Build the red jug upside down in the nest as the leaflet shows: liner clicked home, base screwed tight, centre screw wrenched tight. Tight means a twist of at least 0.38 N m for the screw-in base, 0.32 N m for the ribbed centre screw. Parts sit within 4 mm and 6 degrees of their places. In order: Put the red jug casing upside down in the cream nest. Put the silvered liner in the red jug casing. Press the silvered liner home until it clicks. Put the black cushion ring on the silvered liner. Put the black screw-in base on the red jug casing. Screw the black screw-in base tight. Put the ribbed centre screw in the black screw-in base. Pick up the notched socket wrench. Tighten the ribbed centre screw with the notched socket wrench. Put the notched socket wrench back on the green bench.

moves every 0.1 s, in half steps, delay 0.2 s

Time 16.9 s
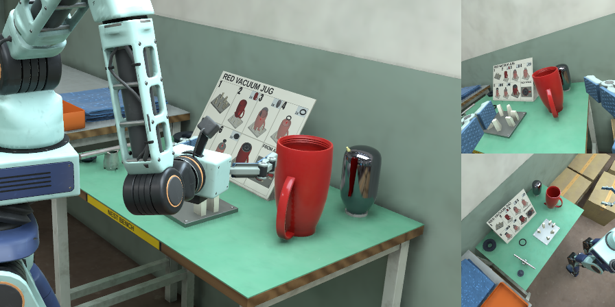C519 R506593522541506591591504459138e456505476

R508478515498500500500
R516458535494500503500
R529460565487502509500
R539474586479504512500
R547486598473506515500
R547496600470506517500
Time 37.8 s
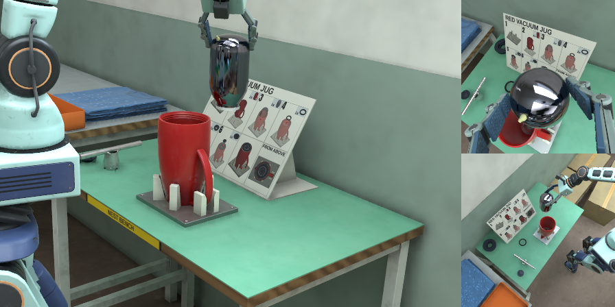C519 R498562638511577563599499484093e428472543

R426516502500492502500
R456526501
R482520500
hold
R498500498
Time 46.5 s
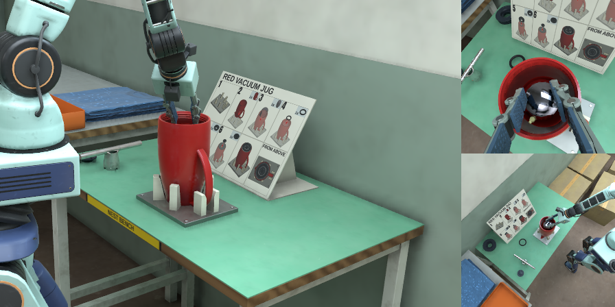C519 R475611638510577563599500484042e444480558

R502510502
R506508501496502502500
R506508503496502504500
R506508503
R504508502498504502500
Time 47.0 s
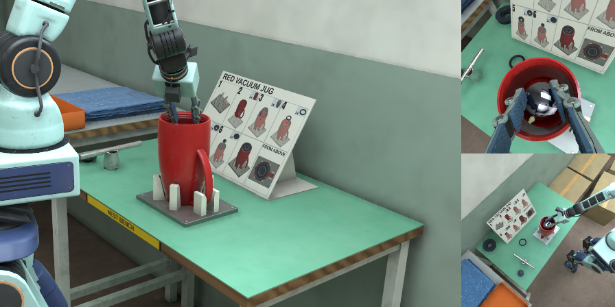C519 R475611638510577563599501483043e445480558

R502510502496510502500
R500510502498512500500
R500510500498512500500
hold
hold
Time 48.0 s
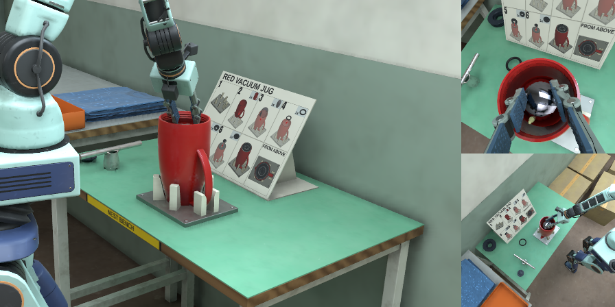C519 R476610638514578561597502475042e442480558

R499452492e475482456
R500462500e481488470
R500478504e490494485
hold
hold
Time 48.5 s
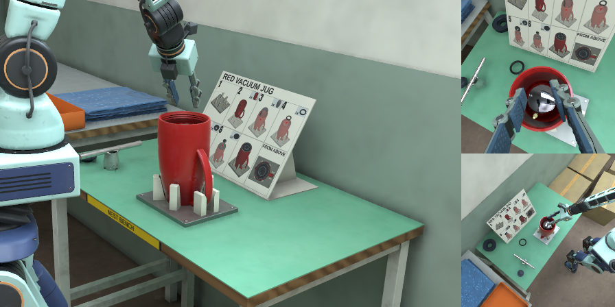C519 R475597636514578561597502475042e436475547

R500500500
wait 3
B500501500
B500504500
B500507500
B499510500
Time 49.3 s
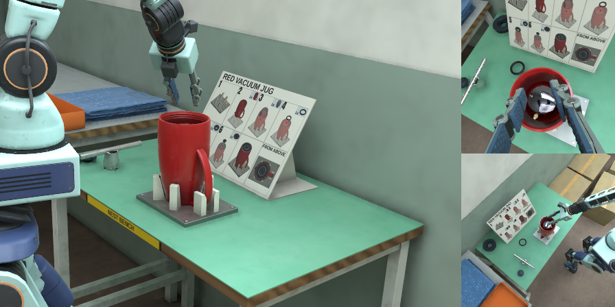C519 R475597636514578561597502475042e436475546

B499513500
B499515500
B500518500
B499520499
B499523499
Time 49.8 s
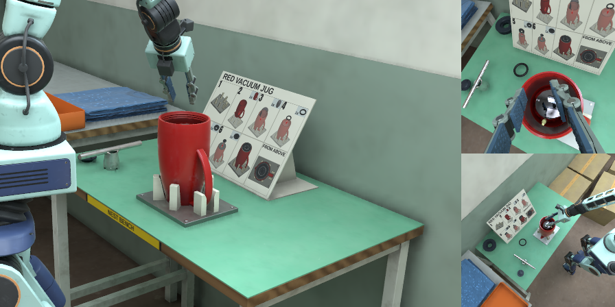C519 R472597641514578561597502475042e433475551

B499525500
B499527500
B499529500
B498531499
B498532499
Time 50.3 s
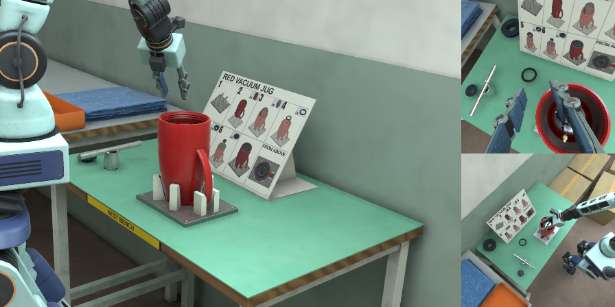C519 R466597652514578561597502475042e427475563

B498534500
B499535500
B499536499
B498537499
B498538500
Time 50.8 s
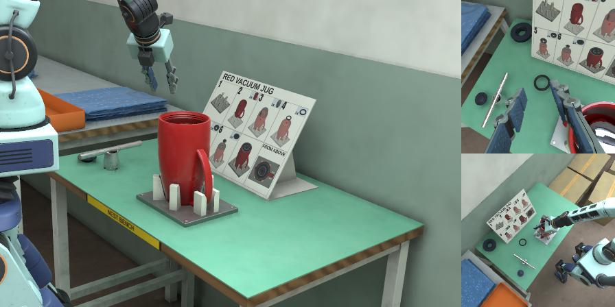C519 R457597668514578561597502475042e418475579

B498539500
B498539499
B498539499
B499539500
B499539500
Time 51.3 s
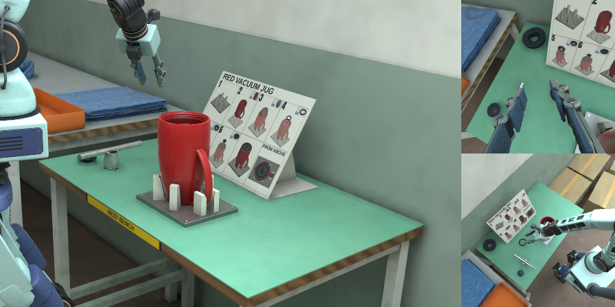C519 R448597687514578561597502475042e407475597

B498538499
B498537499
B498537500
B499536500
B499534500
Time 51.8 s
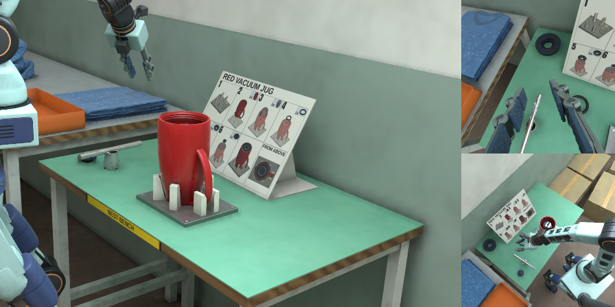C519 R438597705514578561597502474042e397475616

B498532499
B498531499
B499530500
B499527500
B499525500
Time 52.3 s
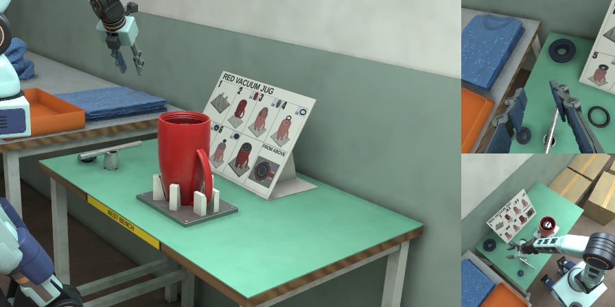C519 R429597721514578561597502474042e388475632

B499523500
B499521499
B499518499
B499516500
B499513500
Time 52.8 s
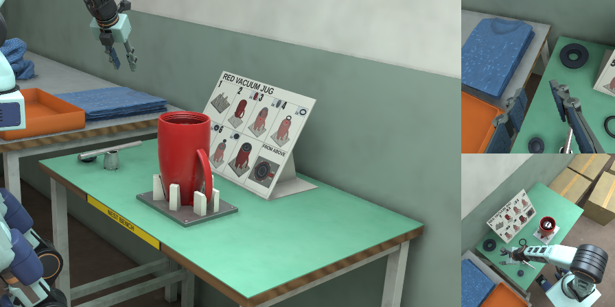C519 R422597733514578561597502474042e382475644

B500510500
B500507500
B500505500
hold
hold
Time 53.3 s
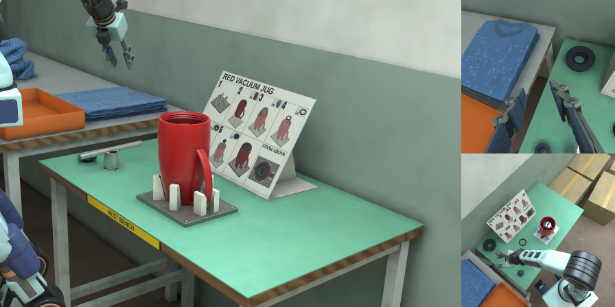C519 R419597739514578561597502474042e379475650

hold
R511490487
R525484469500502500540
R539506450498508500540
R550536438496512500540
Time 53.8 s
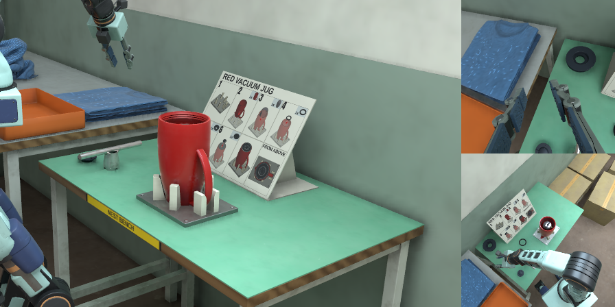C519 R420596739515578561597502474042e378474650

R553554436496514502540
R551560434496514502532
R549564436496514500500
R548566439496516500500
R548568443496516500500
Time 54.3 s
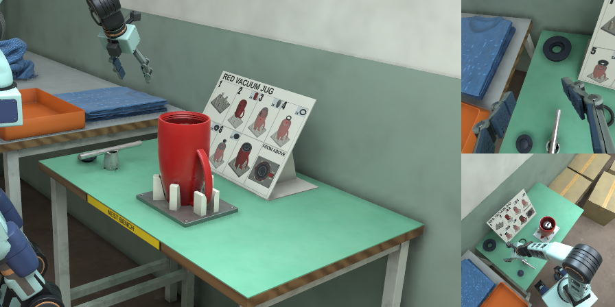C519 R433605723520580557593503464088e385476648

R548568443496516498500
R548570443496516498500
R546572445496516498500
R547572449496518498500
R545574451498518498500
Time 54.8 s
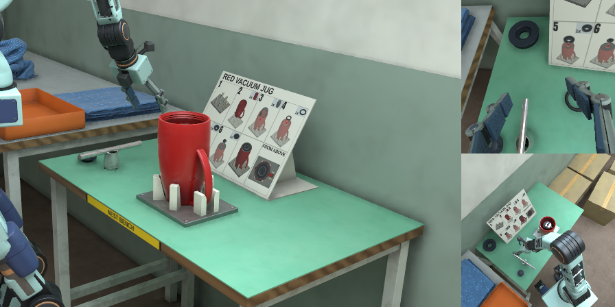C519 R446624707527581552587502451092e401485653

R541574455498514498500
R538572462498512498500
R530562477
R519548490500504500500e535544506
R510526495e518524502
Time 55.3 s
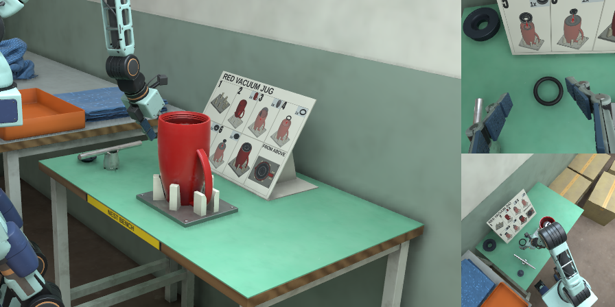C519 R458645694535582546579500439092e418501660

Re504506502
hold
hold
R503516510
R506534519
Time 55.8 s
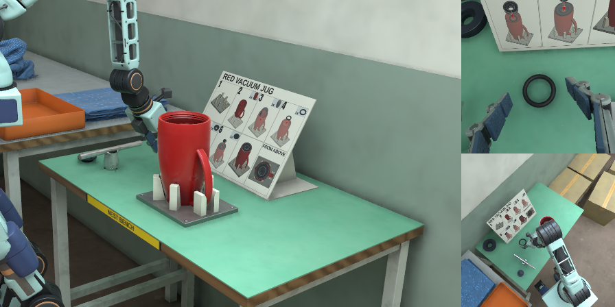C519 R461652692536582545578500438092e423508661

R506544521
R508544515
R509538509
R507530507
R502516504
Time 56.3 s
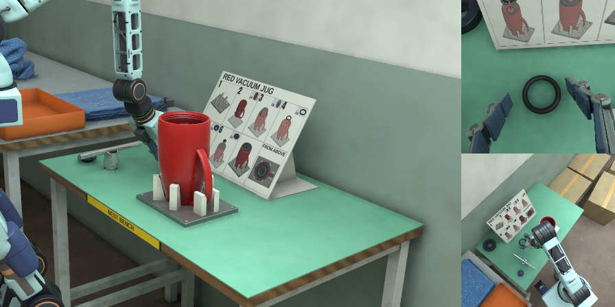C519 R463660696536582545578500438092e426516665

R500504502
hold
R500500500500500500466
hold
hold
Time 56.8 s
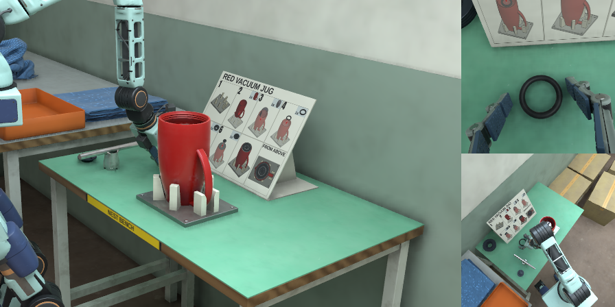C519 R463664697536582545578500438092e428520667

hold
R498500500
hold
hold
hold
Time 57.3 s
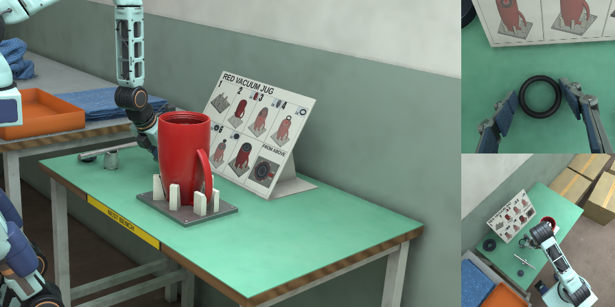C519 R463664697536582545578500437072e428520667

R500476502
R502448500
R501424494500502500500
R502408486500506500500
R504402477500510500500e444412452
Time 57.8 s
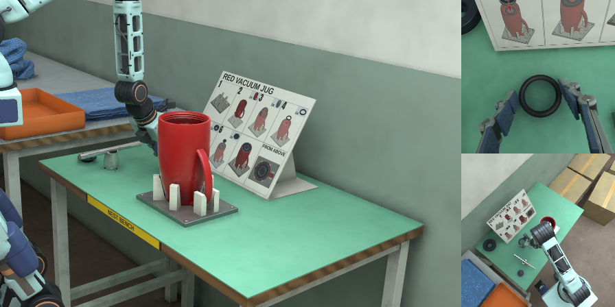C519 R463658697536582545578500438070e425514666

R505402471500512500500
R508402465500514502500
R509404457500514502500
R509408451500512500500
R509412449502512500500
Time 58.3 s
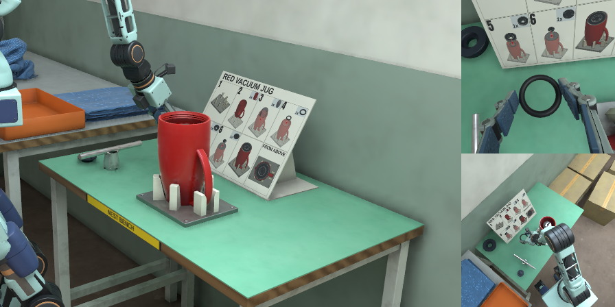C519 R465632690540582541571500430070e409491653

R511420449500512500500
R513426448500512500500
R514430446500512500500
R514434442500512500500
R511436438500512500500
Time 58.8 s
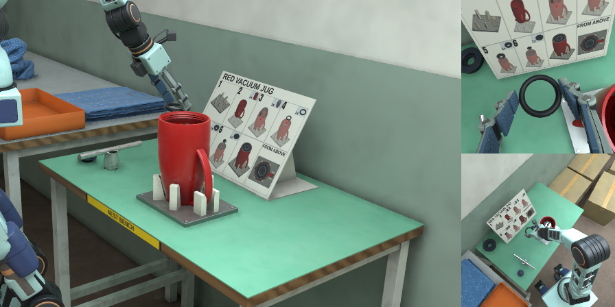C519 R467608676545582536563500422070e390478636

R510438428500512500500
R513442418500514500500
R516458410500514502500
R516482408500514502500
R513524420500512500500
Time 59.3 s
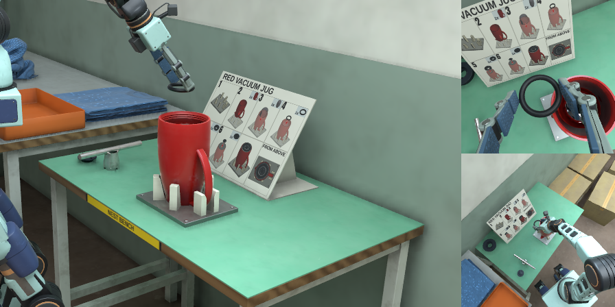C519 R470591657549582530553500415070e373472635

R512554442500510498500
R507564469
R501550488498502500500
R498526496
hold
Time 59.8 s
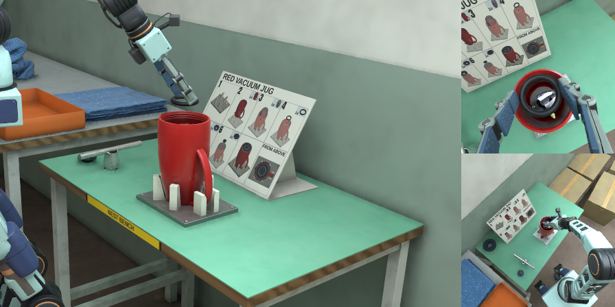C519 R474597639552582526545501411070e380474629

hold
R500500500
R500506502
R501520506
R501532508
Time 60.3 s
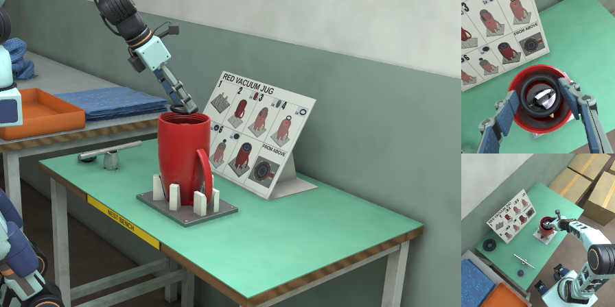C519 R474600639551582525545500410070e383475628

R501538506
R500536502
R500528500
R500520500500500500514
hold
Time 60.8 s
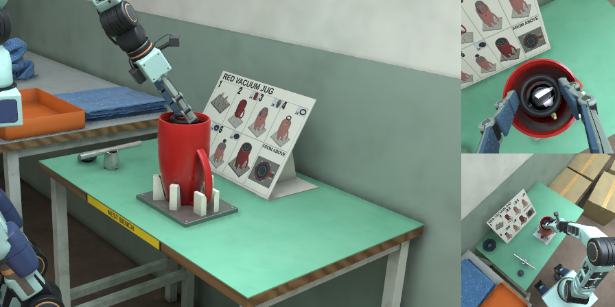C519 R474608640552582525544500410070e389478625

R498504500
hold
hold
hold
R494478499
R487456495
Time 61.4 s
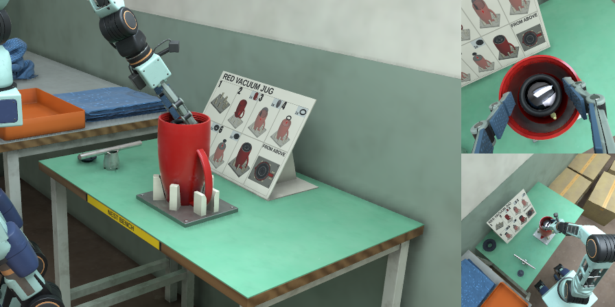C519 R474611640552582525544500410084e391479625

R481438494498498498500
R480428498494492499500
R476418517485476494500
R472418539472460487540
R474438561460442482540
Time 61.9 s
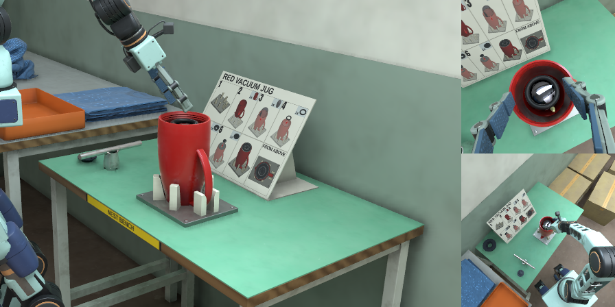C519 R470598639552582525547497412084e378474629

R481460581449426479540
R485482588445420478540
R489494586445420478500
R492504579447426480500
R496508573454432481500
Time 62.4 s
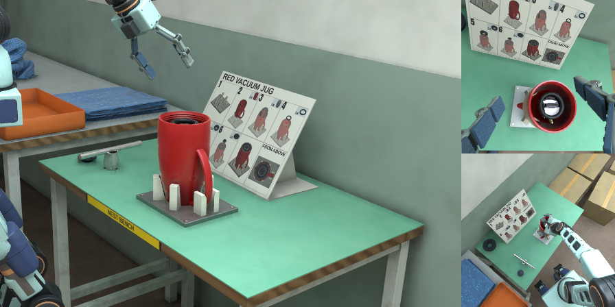C519 R464584656552582522582459460121e360470637

R495510569458436484500
R496512561460442486500
R498512557462446488500
R496516559462448488500
R496520561460444486500
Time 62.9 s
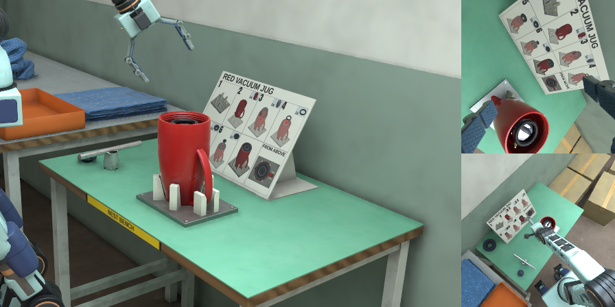C519 R462586675553583519574444536135e363470639

R497520563458438486500
R499522564454434485500
R500528572446426484500e539514546
R501532580442420484500e544518552
R501534580442418484500e548520549
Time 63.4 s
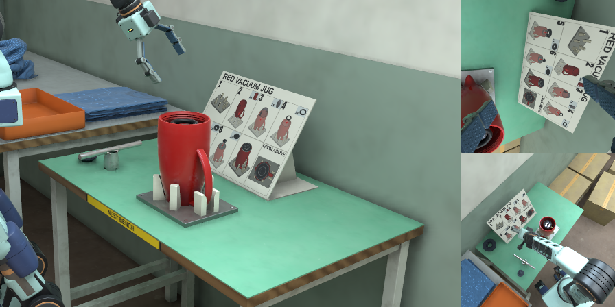C519 R461591692554583516532462587135e372472645

R502534576444418484500e549524547
R502536578444418486500
R502538576442420486500
R502540576442420486500
R502542576442418488500
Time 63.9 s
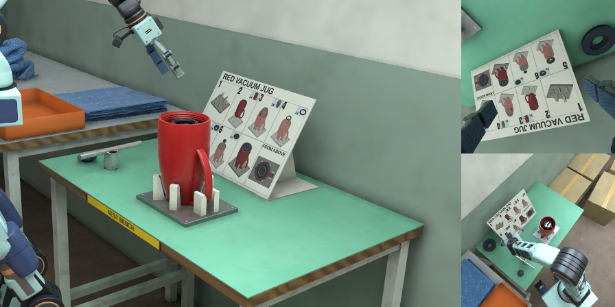C519 R462601714554583512455516588135e385479659

R504542574442420488500
R504544574443418490500
R506546572443420490500
R506548570443420490500
R506550570441418490500
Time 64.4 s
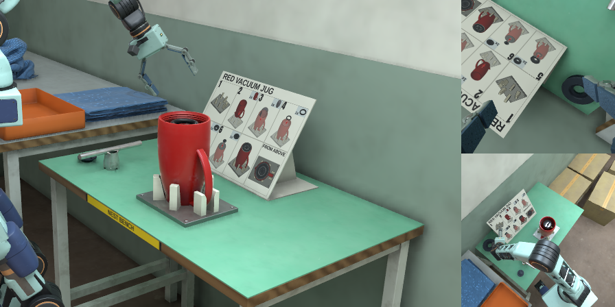C519 R463613735555583508417554511135e398491674

R507550568441418492500
R509554565441418494500e531574547
R509560565441420494500e527580547
R511564565443420494500
R515572565451430495500
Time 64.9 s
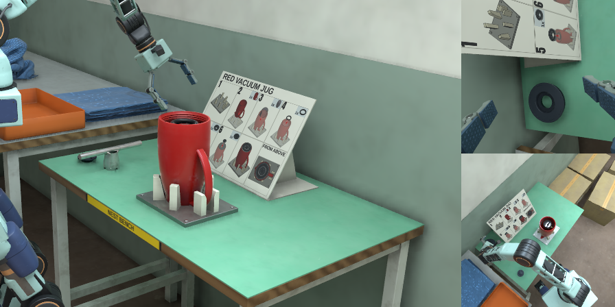C519 R465627754556583504447539425135e407510689

R518578556463446496500
R518572540477466496500
R517558524490482497500
R511534511
R506512501502498500500
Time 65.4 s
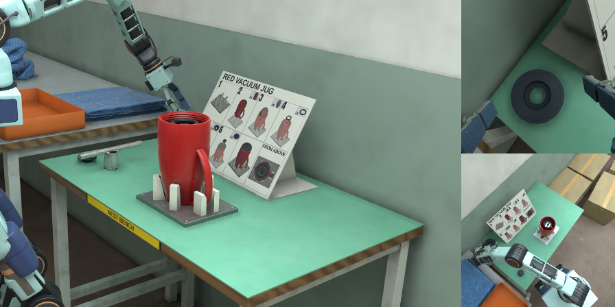C519 R469647769557582501499501400135e411535702

hold
hold
R503516506
R507532509
R511542507
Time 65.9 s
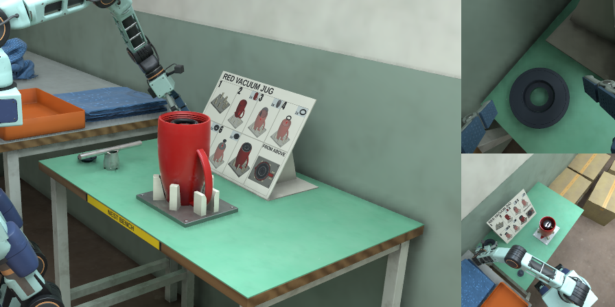C519 R470651770557582502503500400135e411540703

R513540505
R510536503
R508528501
R504514500
hold
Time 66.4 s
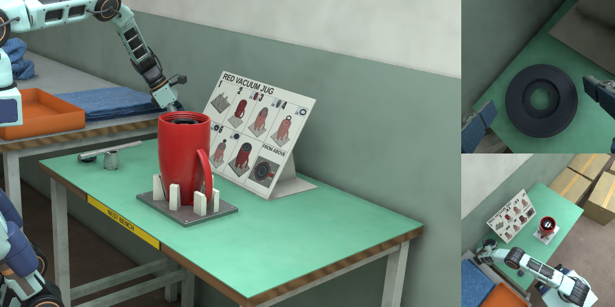C519 R473661772557582501502500400135e411550705

hold
R500500500500500500465
hold
hold
hold
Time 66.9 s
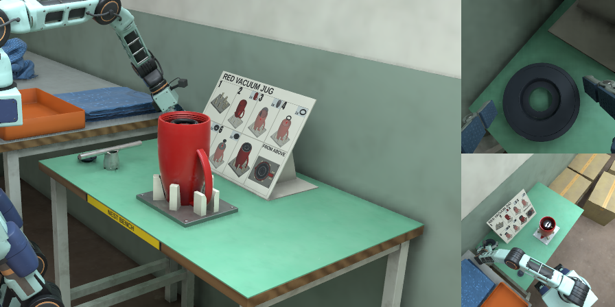C519 R473663772557582502503500400133e411551705

hold
hold
hold
hold
R500474500
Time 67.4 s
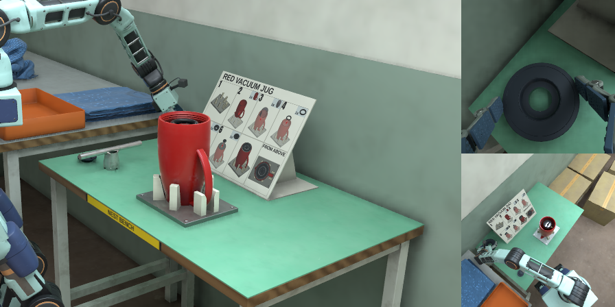C519 R473663772557582502503500400117e411551705

R500444500e507458487
R497420494500502500500e506438481
R491410487e502424478
R485400477498506500500e497416472
R480402468498508500500
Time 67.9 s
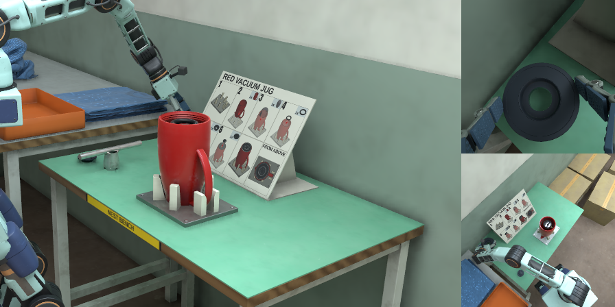C519 R473650771558582502502501400116e412543703

R475406458498510500500
R470412449498510502500
R467416439498510502500
R469422433498510500500
R468430427498512500500
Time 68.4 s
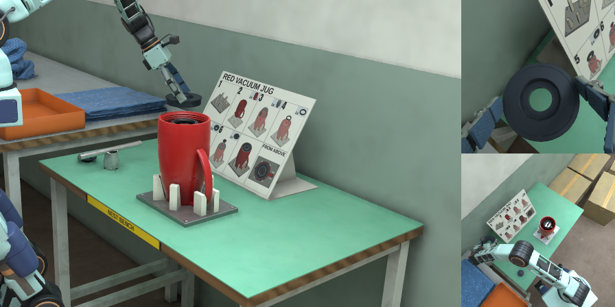C519 R466624760558582498496501400116e409518694

R469436421498512502500
R471440415498510502500e475432438
R472446410498510502500
R476452408498510502500
R480456406498512500500
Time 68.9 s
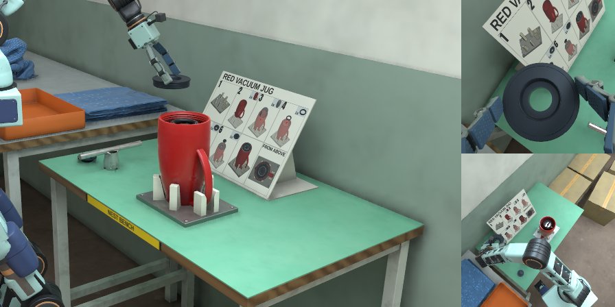C519 R458606739557582493487501401116e401496678

R483462401498512500500
R485466399498510502500
R491470396498510502500
R495476396498512500500
R499480396498510500500
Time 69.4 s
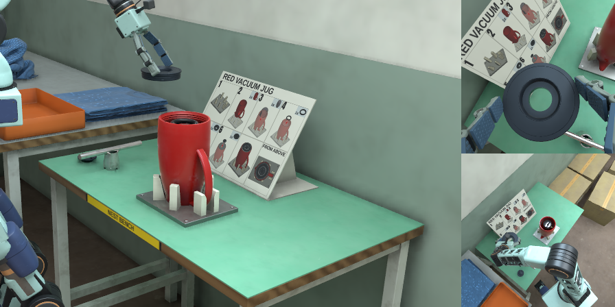C519 R453595712556582488478501402116e389481661

R505484395498510502500
R509488394500510502500
R513492396500510500500
R519496395498510500500
R525502395498510500500
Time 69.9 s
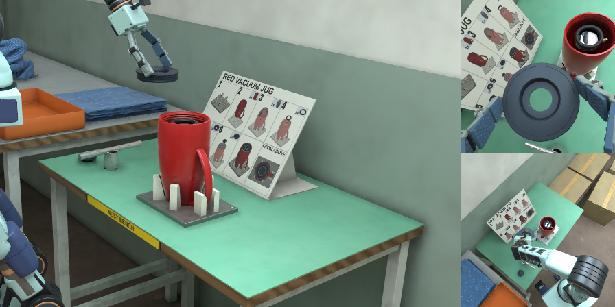C519 R454590683555582483470501405116e374473648

R527508398500510500500
R531514400500510500500
R536522408498506498500
R535532418498504498500
R526540441
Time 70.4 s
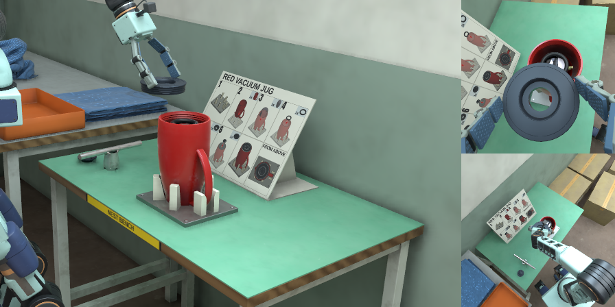C519 R462592655553582478461500408116e370472642

R516540466
R509524487
hold
hold
hold
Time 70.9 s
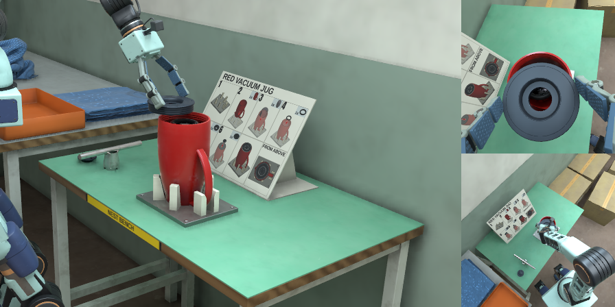C519 R467601644553582477460500408116e380474641

R510502495
R521504490
R525506487
R523506489
R523506489
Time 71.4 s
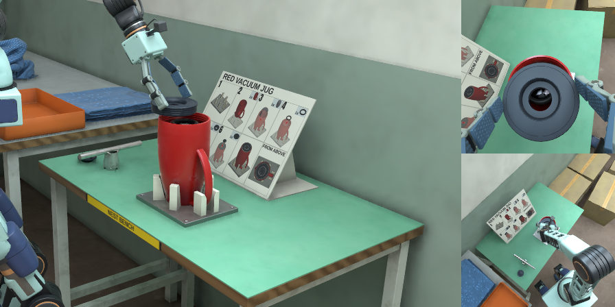C519 R470601642553582477460500408116e381474641

R521508490
R517514492
R512518495
R506518497e519508494
R500514500
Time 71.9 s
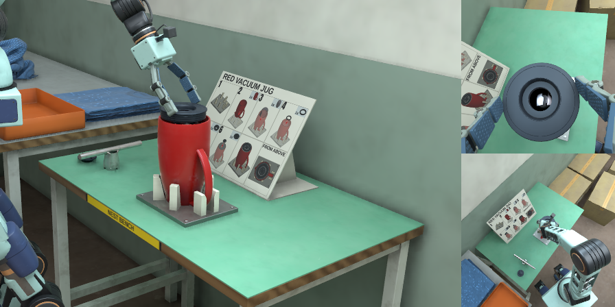C519 R475604640553582477460500408116e387477640

R498508498
R498504500
hold
hold
R500500500
hold
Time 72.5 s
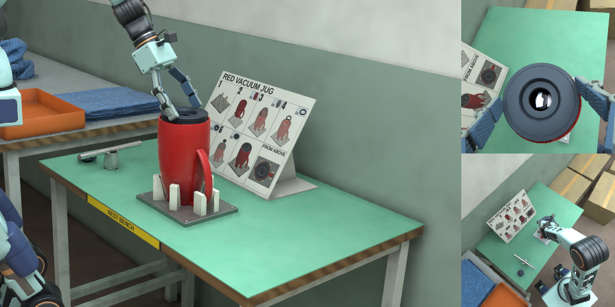C519 R476607639553582477460500408117e390478639

hold
hold
R500500500500500500515
hold
hold
hold
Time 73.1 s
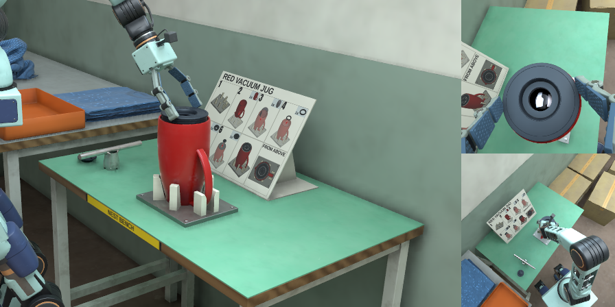C519 R476607639553582477460500408118e390478639

hold
hold
R498492502
R493474507
R496464523496496502500
R520474550488482505500
